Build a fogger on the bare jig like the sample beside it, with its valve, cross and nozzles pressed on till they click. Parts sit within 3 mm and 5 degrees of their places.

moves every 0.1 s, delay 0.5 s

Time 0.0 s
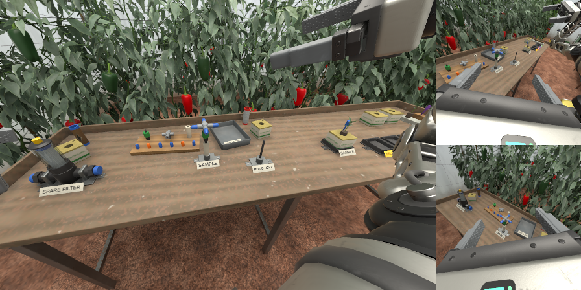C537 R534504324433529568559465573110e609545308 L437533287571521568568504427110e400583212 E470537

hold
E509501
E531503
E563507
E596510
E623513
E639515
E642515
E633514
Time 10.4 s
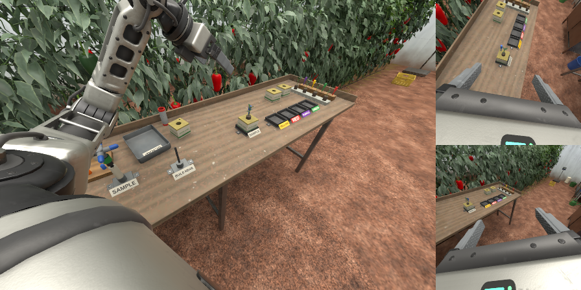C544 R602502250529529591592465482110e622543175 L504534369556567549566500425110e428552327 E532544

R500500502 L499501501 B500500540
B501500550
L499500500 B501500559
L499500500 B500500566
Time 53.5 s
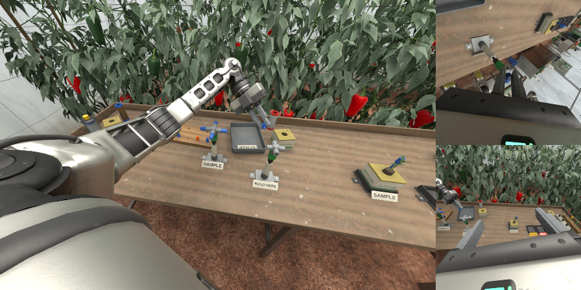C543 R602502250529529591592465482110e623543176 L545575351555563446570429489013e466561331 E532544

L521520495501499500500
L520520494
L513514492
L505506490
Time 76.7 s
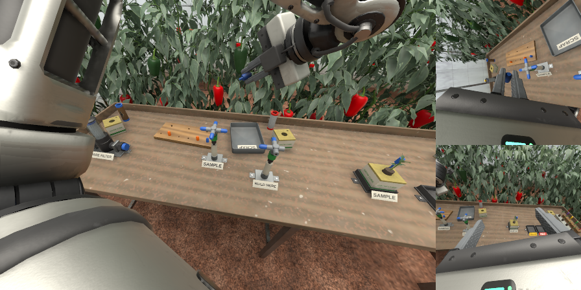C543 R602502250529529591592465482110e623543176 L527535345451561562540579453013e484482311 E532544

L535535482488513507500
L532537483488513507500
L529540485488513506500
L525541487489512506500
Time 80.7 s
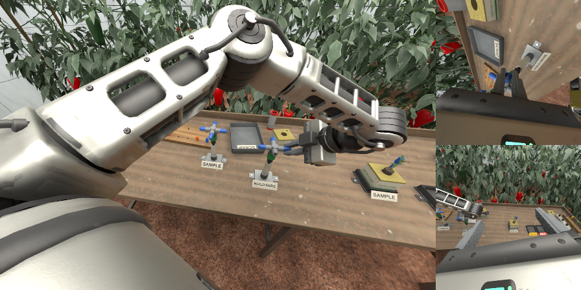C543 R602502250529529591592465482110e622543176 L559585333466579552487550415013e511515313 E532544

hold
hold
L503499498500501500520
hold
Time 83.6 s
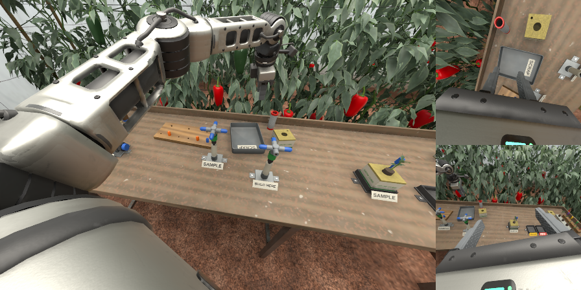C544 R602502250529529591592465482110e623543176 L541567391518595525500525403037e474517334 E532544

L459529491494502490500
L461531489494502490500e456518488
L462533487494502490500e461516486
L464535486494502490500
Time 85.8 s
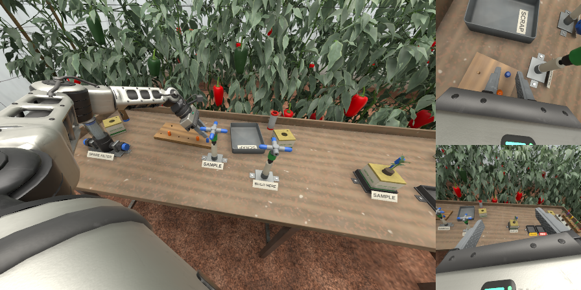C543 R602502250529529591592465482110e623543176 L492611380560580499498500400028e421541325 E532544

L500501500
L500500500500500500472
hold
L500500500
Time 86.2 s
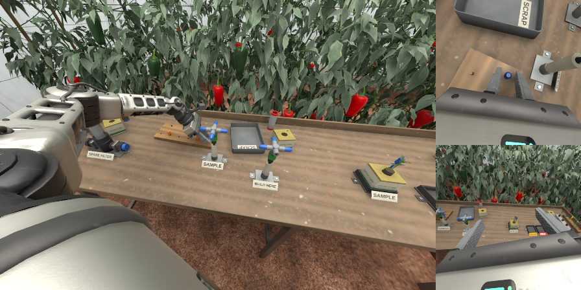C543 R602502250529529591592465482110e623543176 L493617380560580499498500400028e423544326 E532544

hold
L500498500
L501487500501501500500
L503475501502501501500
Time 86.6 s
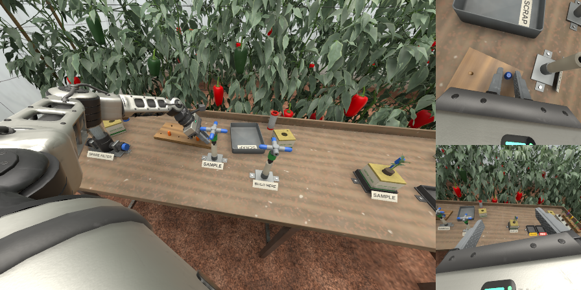C543 R602502250529529591592465482110e623543176 L494617380560580499498500400014e423544326 E532544

L510466504506504504500
L518462506510508506500
L524462508512510508500e513480509
L526464508513510508500
L528465507513510508500
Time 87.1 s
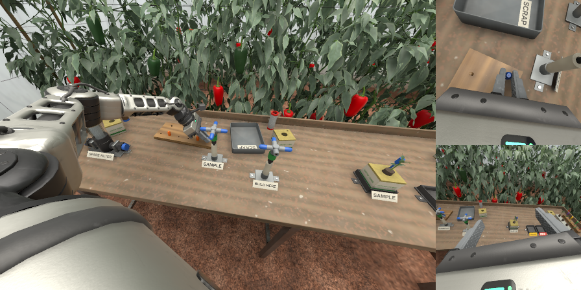C544 R602502250529529591592465482110e623543176 L494614380560580499497501400013e422542326 E532544

L530467506513510508500
L532468505513510508500
L534470504513510508500
L535472502513510508500
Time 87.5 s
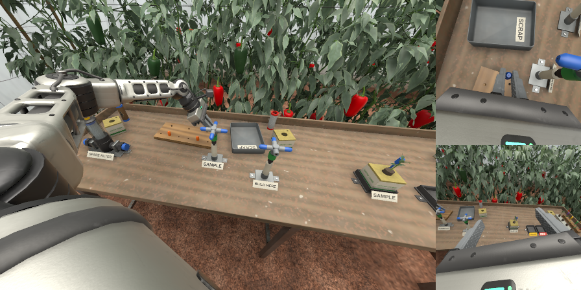C543 R602502250529529591592465482110e623543176 L503596383551586506483517403013e426534329 E532544

L536473501513510508500
L537475498513510508500
L538477495513510508500
L539480491514510508500e533480500
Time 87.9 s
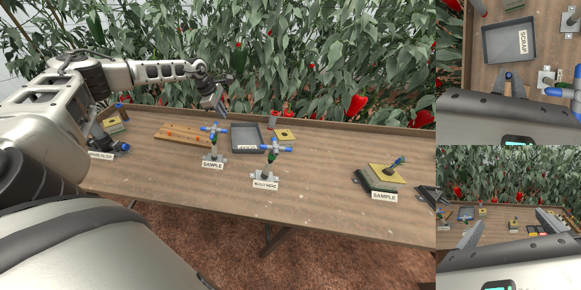C543 R602502250529529591592465482110e623543176 L517582385542589516465532412013e437527333 E532544

L538482486514510508500e532480498
L536485480513510508500
L533488475513510508500
L529493469513510508500
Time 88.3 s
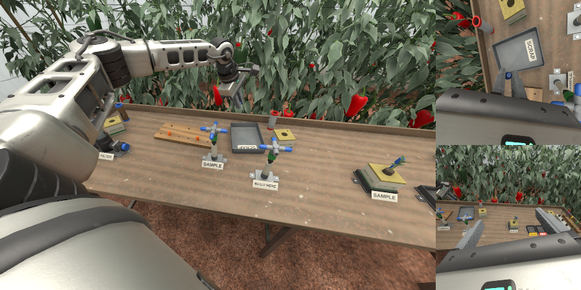C543 R602502250529529591592465482110e623543176 L533571385534590528448542426013e451521335 E532544

L523497463513510508500
L516501459512510508500
L510503458512510508500
L504506457513510508500
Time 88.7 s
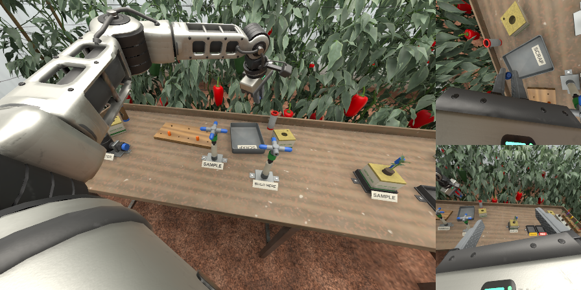C543 R602502250529529591592465482110e623543176 L549564377528587541433548444013e464513334 E532544

L499508456513510508500
L495510457513510508500
L492511458512510509500
L489512458512510509500e519490490
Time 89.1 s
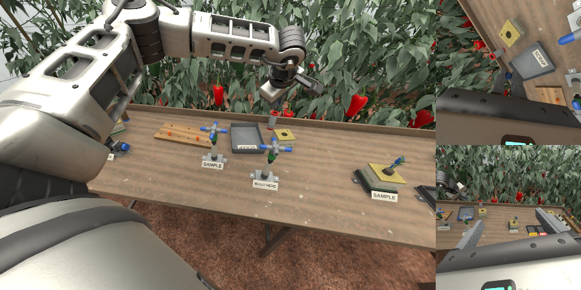C543 R602502250529529591592465482110e623543176 L556564360525581553420548465013e472508332 E532544

L487513459513510508500
L485515461513510508500
L484515464512509508500
L487513471510507507500
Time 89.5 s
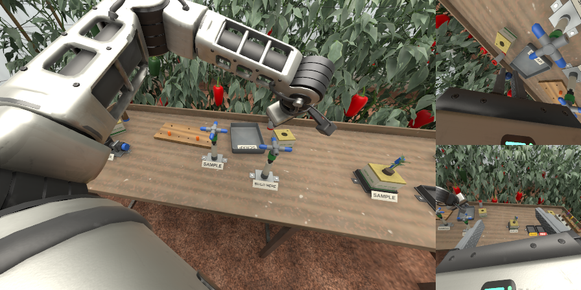C543 R602502250529529591592465482110e623543176 L555568341524572565410542487013e478504329 E532544

L490509479507505505500
L494506489504503503500
L497503495
hold
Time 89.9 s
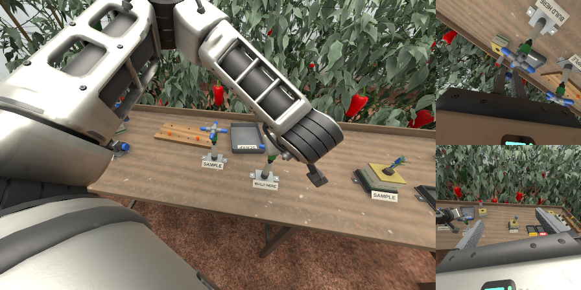C543 R602502250529529591592465482110e623543176 L550573326526563573406533506013e488502324 E532544

hold
hold
hold
hold
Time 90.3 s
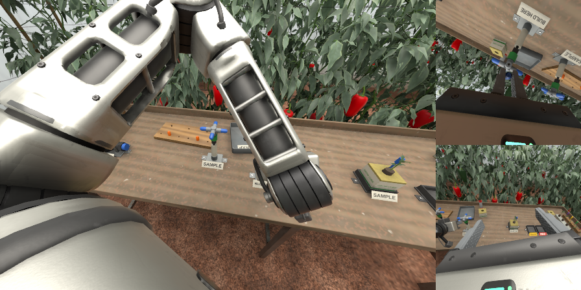C543 R602502250529529591592465482110e623543176 L546577318528558577405526515013e494503321 E532544

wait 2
L503511501
L506521502
L507520506
L505512509
L503505509
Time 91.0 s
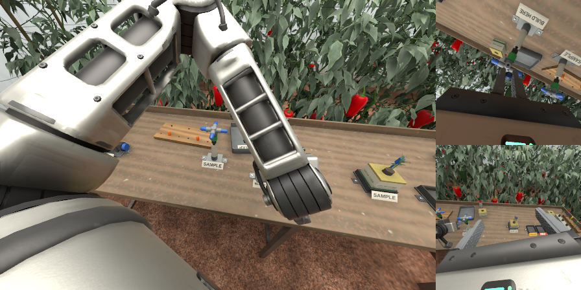C543 R602502250529529591592465482110e623543176 L546577318528558577405526515013e494503321 E532544

L502502507
L501500506
L501500507
L501500510
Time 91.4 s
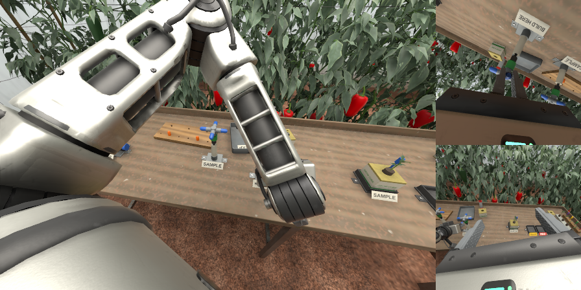C543 R602502250529529591592465482110e622543176 L548584320527558577405526515013e497508322 E532544

L502500514
L503500518
L503500521
L503501521
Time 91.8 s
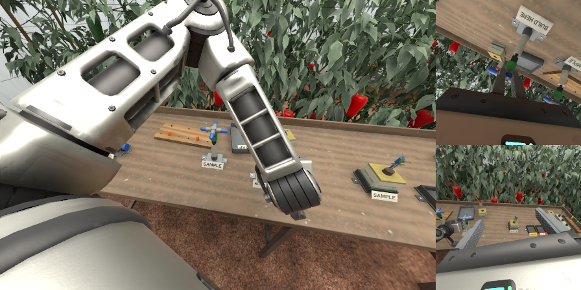C543 R602502250529529591592465482110e623543176 L549584323528558577405526515013e496508323 E532544

L502501517502499500500
hold
hold
L502501512
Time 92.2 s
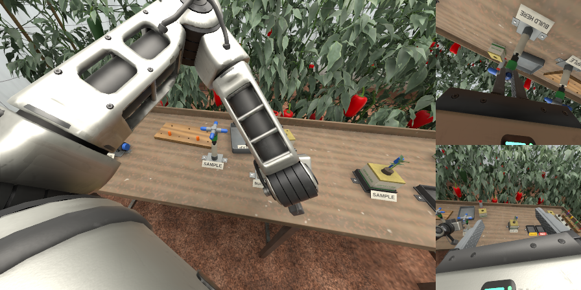C543 R602502250529529591592465482110e623543177 L549584326528560575405526516013e494507325 E532544

L501501507
L500500502
L499500498
L499500497
hold
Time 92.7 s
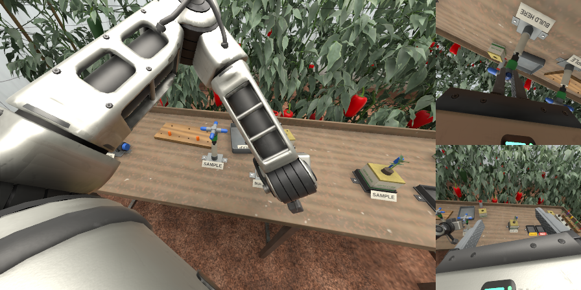C543 R602502250529529591592465482110e623543177 L549584326528559575405525516013e494507325 E532544

hold
L499500497500500500520
hold
hold
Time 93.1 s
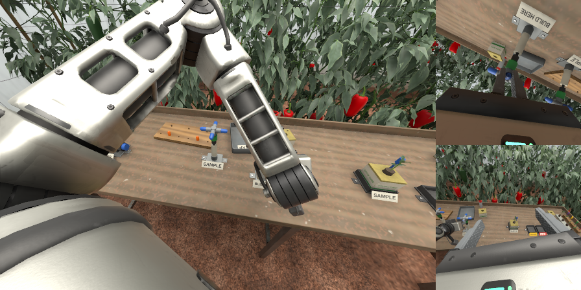C544 R602502250529529591592465482110e622543176 L549584324528558577405525515013e495508323 E532544

hold
L499496496
L495490487
L493480480
L495470480
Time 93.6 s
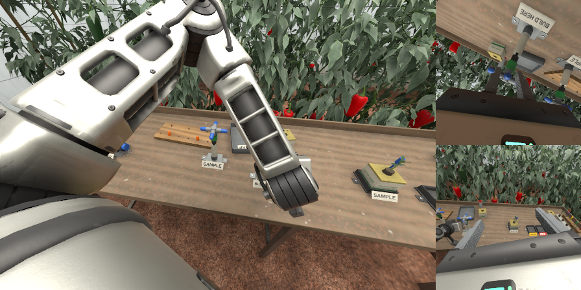C543 R602502250529529591592465482110e623543176 L549584324528558577405525515033e495508323 E532544

L499461484500500500536
L504454488
L512452489
L520456488
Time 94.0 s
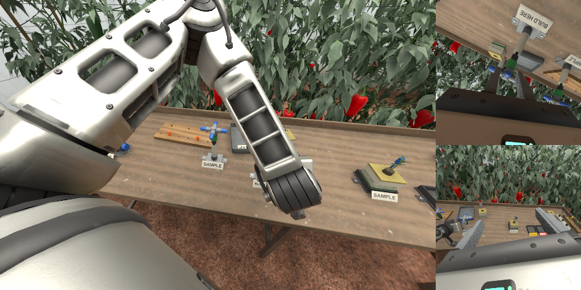C543 R602502250529529591592465482110e623543176 L547580319528558577405525516033e495505322 E532544

L524467486
L523481486
L517492489
L508497495
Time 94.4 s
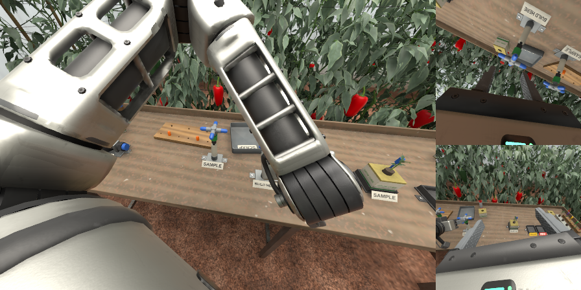C543 R602502250529529591592465482110e623543176 L549561313528558576405526516069e492495318 E532544

hold
hold
hold
hold
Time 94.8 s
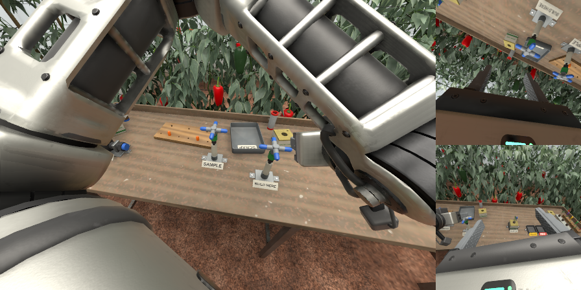C543 R602502250529529591592465482110e622543176 L558551307528558576404525515069e496491312 E532544

hold
hold
hold
hold
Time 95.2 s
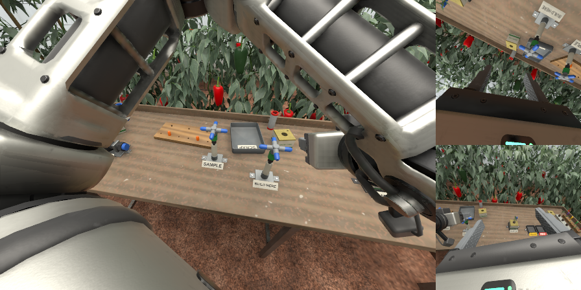C543 R602502250529529591592465482110e623543176 L559551307528558577405525516069e497491312 E532544

hold
hold
hold
L501500500
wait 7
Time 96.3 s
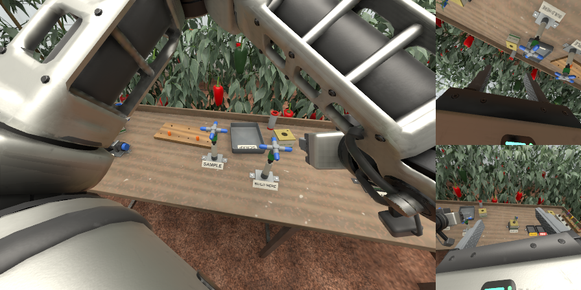C543 R602502250529529591592465482110e623543176 L559551307528558577405525515069e497491312 E532544

done
